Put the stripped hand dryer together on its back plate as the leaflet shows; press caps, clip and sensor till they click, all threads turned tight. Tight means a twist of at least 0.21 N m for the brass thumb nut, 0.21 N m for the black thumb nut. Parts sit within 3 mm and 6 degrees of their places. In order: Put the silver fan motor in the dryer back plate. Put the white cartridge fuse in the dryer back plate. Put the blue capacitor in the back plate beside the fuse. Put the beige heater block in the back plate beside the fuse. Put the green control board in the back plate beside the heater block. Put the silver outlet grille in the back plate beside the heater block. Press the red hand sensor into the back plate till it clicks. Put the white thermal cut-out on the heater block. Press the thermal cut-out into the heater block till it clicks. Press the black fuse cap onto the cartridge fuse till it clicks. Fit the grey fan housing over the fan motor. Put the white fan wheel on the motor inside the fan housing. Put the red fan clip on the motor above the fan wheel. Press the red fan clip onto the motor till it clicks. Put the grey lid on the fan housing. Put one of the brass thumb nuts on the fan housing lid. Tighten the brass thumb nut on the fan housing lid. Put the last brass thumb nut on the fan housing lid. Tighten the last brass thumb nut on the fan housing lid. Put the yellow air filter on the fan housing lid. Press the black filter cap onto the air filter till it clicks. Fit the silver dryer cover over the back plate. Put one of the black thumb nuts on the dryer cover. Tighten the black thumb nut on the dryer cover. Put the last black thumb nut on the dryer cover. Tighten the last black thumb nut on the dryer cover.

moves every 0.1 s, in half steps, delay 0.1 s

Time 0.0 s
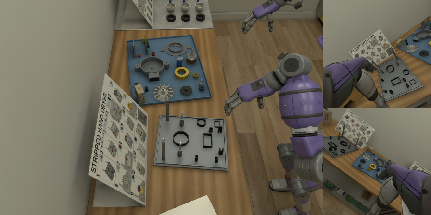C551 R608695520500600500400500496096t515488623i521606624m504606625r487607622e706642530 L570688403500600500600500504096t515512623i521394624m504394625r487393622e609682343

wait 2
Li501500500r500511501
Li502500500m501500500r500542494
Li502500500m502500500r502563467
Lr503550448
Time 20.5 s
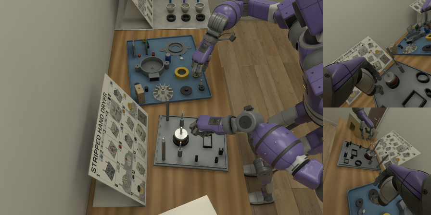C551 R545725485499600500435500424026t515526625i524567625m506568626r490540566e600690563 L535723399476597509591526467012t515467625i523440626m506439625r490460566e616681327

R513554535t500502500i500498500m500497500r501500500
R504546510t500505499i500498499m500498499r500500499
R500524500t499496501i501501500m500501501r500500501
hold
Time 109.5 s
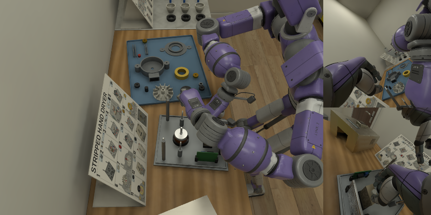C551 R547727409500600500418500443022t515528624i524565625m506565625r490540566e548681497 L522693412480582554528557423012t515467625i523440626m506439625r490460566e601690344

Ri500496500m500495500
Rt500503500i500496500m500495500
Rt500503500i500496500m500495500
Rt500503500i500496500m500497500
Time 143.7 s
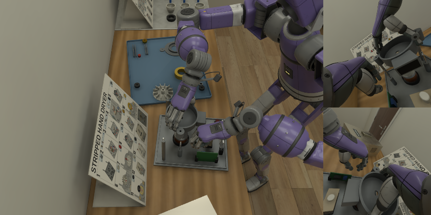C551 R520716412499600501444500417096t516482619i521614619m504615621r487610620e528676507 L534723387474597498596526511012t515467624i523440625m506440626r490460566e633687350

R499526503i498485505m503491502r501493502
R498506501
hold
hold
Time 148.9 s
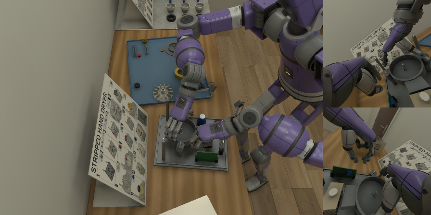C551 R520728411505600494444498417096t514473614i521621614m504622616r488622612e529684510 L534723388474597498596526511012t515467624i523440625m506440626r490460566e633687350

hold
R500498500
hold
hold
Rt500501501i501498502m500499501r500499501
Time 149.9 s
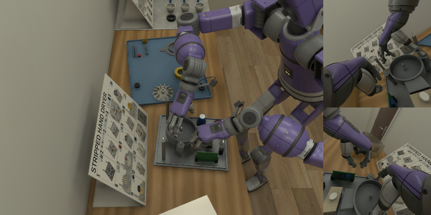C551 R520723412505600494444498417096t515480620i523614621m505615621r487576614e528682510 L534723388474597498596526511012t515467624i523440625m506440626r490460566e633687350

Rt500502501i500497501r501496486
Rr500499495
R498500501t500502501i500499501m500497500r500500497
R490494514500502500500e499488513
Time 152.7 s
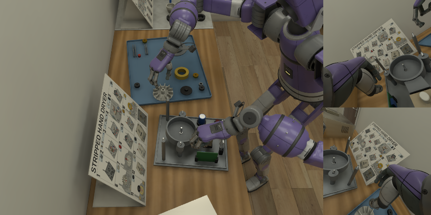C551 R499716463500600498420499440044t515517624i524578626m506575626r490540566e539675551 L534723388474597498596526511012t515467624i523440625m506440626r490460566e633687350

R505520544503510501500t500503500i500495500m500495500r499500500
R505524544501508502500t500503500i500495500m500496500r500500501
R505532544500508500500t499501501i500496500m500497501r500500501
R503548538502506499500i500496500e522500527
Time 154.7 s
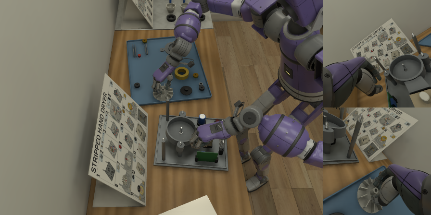C551 R501747479500600500414500449024t514527624i524566625m506566625r490540566e547681561 L534722388474597498596526511012t515467624i523440625m506440626r490460566e633687350

hold
Rt501502501i500500501m500498501
Rt500504501i500494501m500496501
Ri500496500m500496500
Rt500506500i500494500m500495500
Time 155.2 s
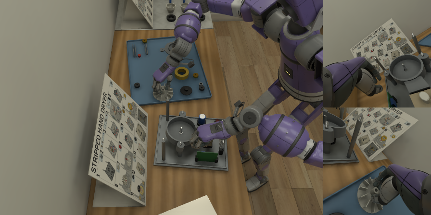C551 R501748479500600500414500449019t515529625i524565626m506563625r490540566e547682561 L534723388474597498596526511012t515467624i523440625m506440626r490460566e633687350

Rt501505498i500497499m500498499
Rt501511496i499495498m500496498r500500497
R500500500t501514495i499493498m500494497
Rr500500497
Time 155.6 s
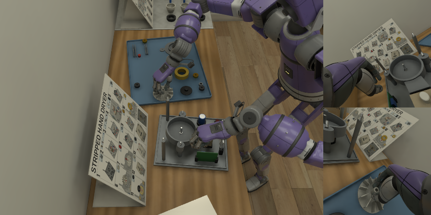C551 R501748479500600500414500449011t515534624i524560625m506560625r490540566e547682561 L534723388474597498596526511012t515467624i523440625m506440626r490460566e633687350

Rr500500497
Ri498493498m500494498r500500497
Rr500500497
R500496500t501513496r500500497
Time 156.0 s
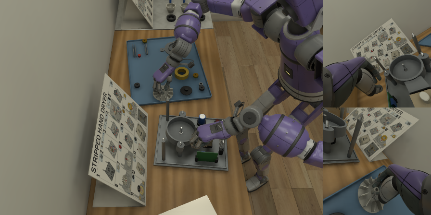C551 R501748479500600500414500449009t515535624i524559625m506559625r490540561e547682561 L534723388474597498596526511012t515467624i523440625m506440626r490460566e633687350

R500474500
R504448495i499493497m500494497r500501497
R521424473
R538412448500498500500t501514495e477480479
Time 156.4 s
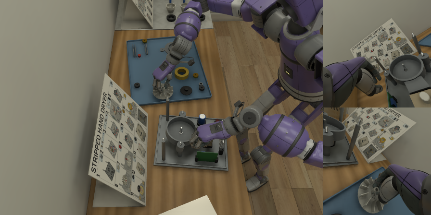C551 R501743478500600500414500449009t515535624i524559625m506559625r490541558e547680561 L533723388474597498596526511012t515467624i523440625m506440626r490460566e633687350

R551406427m500493497r500501499e465480463
R556406420500496500500
R558406416
R556410413500498500500
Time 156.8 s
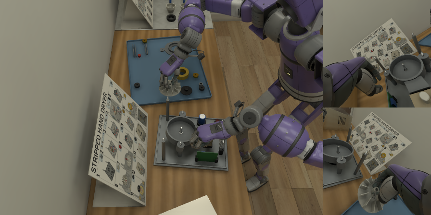C551 R510725466500600499415499448009t515535624i524559625m506559625r490542556e542677555 L534722388474597498596526511012t515467624i523440625m506440626r490460566e633687350

R549420405500498500500
R541430393501496502500e450472380
R527450381501496502500e458474370
R512472374500496500500e471484372
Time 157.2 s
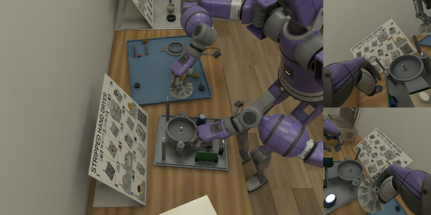C551 R520708447499600499415499447009t515535624i524559625m506559625r490542556e531673535 L534723388474597498596526511012t515467624i523440625m506440626r490460566e633687350

R495498368498496501500e484498370
R485522375498496501500e495510387
R484556404498496501500e502528418
R486578438e507538451
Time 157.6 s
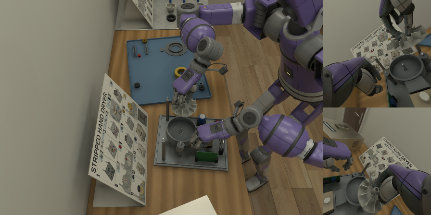C551 R521706420499600500417499444009t515535624i524559625m506559625r490542556e527671508 L534723388474597498596526511012t515467624i523440625m506440626r490460566e633688350

R492582472
R496566490
R498538501
hold
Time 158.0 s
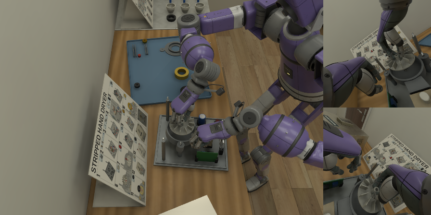C551 R519721412499600499417499444009t515535624i524559625m506559625r490542556e528679501 L533723388474597498596526511012t515467624i523440625m506440626r490460566e633687350

hold
hold
R500502500
hold
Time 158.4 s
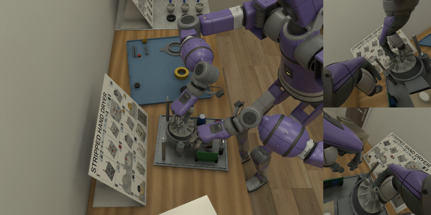C551 R519722412499600499417498444009t515535624i524559625m506559625r490542556e529680502 L534723388474597498596526511012t515467624i523440625m506440626r490460566e633687350

hold
hold
R501504502499500503500
R501508502500500504500
R501510502502498503500
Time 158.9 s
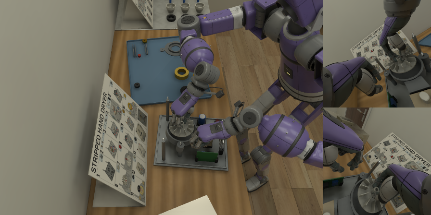C551 R519723412497600499418497444009t515535624i524559625m506559625r490542556e529680502 L534723388474597498596526511012t515467624i523440625m506440626r490460566e633687350

R500510500
R500510500501500502500
R501508502
R501508502
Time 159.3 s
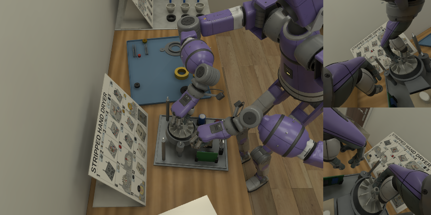C551 R519725412496600500418496443009t515535624i524559625m506559625r490542556e529681502 L534723388474597498596526511012t515467624i523440625m506440626r490460566e633687350

R500508500
hold
hold
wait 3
R500510500
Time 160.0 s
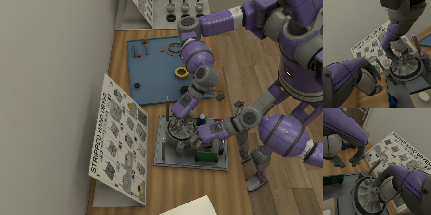C551 R519726412496600500418496443009t515535624i524559625m506559625r490542556e529682502 L534723388474597498596526511012t515467624i523440625m506440626r490460566e633687350

R500522500
R500530500
R500528500
R498522501
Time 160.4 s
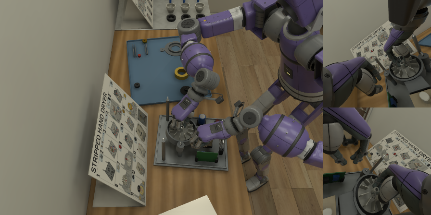C551 R519731412496600500418496443009t515535624i524559625m506559625r490542556e529684502 L534723388474597498596526511012t515467624i523440625m506440626r490460566e633687350

R498516501
hold
R500504500
hold
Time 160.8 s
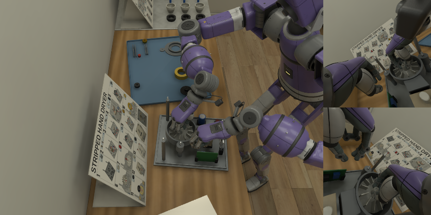C551 R519733412496600500418496443009t515535624i524559625m506559625r490542556e530686502 L534723388474597498596526511012t515467624i523440625m506440626r490460566e633687350

hold
Rt501507498i499496499m500496498
Rt500499500i500500501m500499500
Ri500501500m500501500
Rt500499500i500502500m500502500
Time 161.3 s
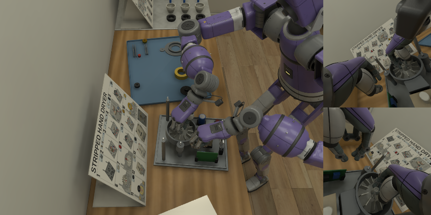C551 R519733412496600500418496443011t515534624i524560626m507559625r490542556e530686502 L534723388474597498596526511012t515467624i523440625m506440626r490460566e633687350

Rt500499500i500502499m500503500
Rt500498500i500503500m500503500
Rt500495500i500505500m500506501r500499504
Rt500495500i499505500m500507501r500499505
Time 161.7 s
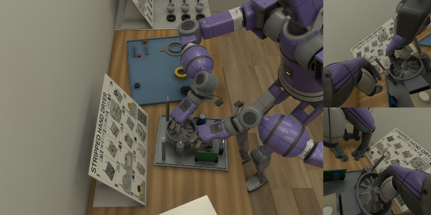C551 R519733412496600500418496443015t515532624i524563625m506561624r490542556e530686502 L534723388474597498596526511012t515467624i523440625m506440626r490460566e633687350

Ri499502500m500507501r500499505
Rt500495501m500507501r500499506
R500488500t500494501m500507501
R500462500t500493501m500506502e494474499
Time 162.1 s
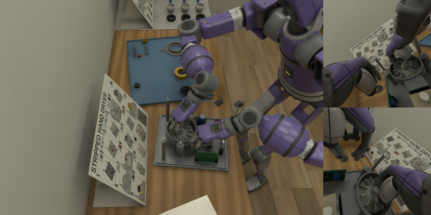C551 R519733412496600500418496443020t515531623i523566625m506565624r490540564e530686502 L534723388474597498596526511012t515467624i523440625m506440626r490460566e633687350

R500428500m500504502r500500501e492456498
R499396503t500500501m500499500r500500501e491442496
R492392524500512500500t500502500m500496499e491442508
R476402560500530500500
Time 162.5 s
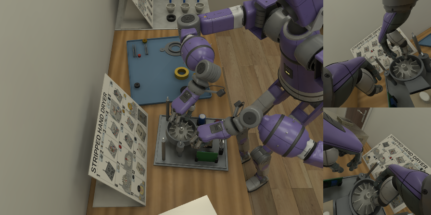C551 R519717413496600499418496444028t515525625i523566625m506570626r490540566e528678502 L534723388474597498596526511012t515467624i523440625m506440626r490460566e633687350

R465436594499548498500
R457468612499558498500
R454494622501562497500e502494570
R452506623502562499500
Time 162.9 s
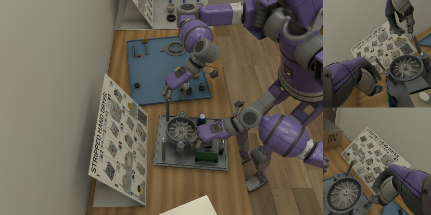C551 R512706432496600500403496474024t515527624i523566625m506567625r490540566e527672511 L534723388474597498596526511012t515467624i523440625m506440626r490460566e633687350

R454510622502562499500i500501500e508496568
R453516624502564499500e510484572
R454518622501562497500e513470570
R451518624501564497500e516478566
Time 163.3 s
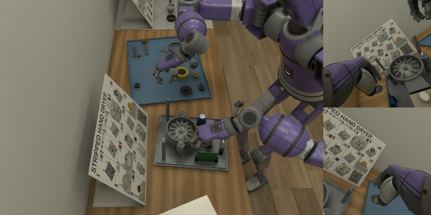C551 R502708457497600501402497517025t515527624i523567625m506567625r490540566e529670525 L534723388474597498596526511012t515467624i523440625m506440626r490460566e633687350

R452520623500564500500t500499500m500501500e518488558
R456524620500560500500e519502552
R455526623500562500500e520508551
R454530622502562499500e519512545
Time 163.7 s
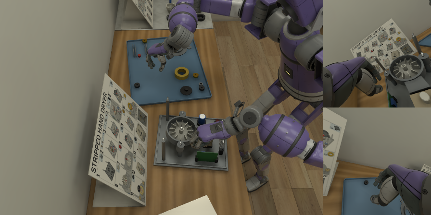C551 R493712482499600501418499558026t515526624i523567625m506568625r490540566e532667538 L534722388474597498596526511012t515467624i523440625m506440626r490460566e633687350

R455532619500560500500i500501500e518512540
R454536622500560500500e518510536
R454536622500560500500
R454538622500562500500
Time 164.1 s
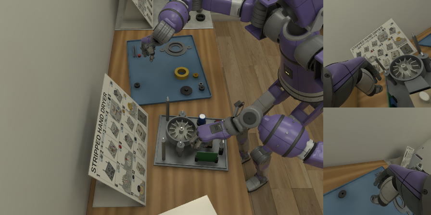C551 R483719507500600501450499587027t515526624i523568625m506568625r490540566e536670547 L534722388474597498596526511012t515467624i523440625m506440626r490460566e633688350

R454540622500562500500t500499500
R454540622501562502500
R456542618501560502500
R458546609501556502500e491514475
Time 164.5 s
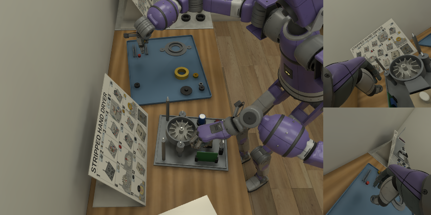C551 R474727532501600500492500600027t515526624i523568625m506568625r490540566e538673549 L534723388474597498596526511012t515467624i523440625m506440626r490460566e633687350

R467550582499542503500e485514469
R484554541501520502500
R495546510
R499526498
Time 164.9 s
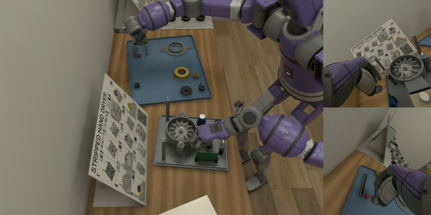C551 R469738546501600500517500599028t515525624i523568625m506568625r490540566e535676544 L533723388474597498596526511012t515467624i523440625m506440626r490460566e633687350

hold
hold
hold
hold
R500514500
